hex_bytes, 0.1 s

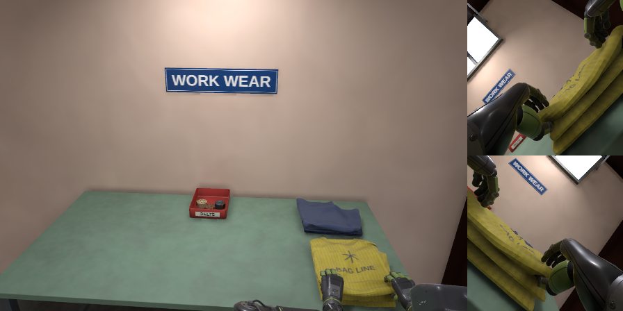R 585 928 990, 3 61 79, -15 -78 61, 29, tips 15 26 124, 20 70 125, 4 70 125, -12 70 122, -28 71 110. L 369 928 1003, 3 61 79, -29 77 -57, 29, tips 15 -25 124, 21 -70 125, 4 -69 125, -12 -69 122, -28 -71 109. Base. Camera 994, 0 37 93, 100 0 0

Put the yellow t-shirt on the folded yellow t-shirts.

800800800800800800A5E800800800800800800800800800800800800800800800800800800800800800A4980D80F80C800800800800800800800800800800800800800800800
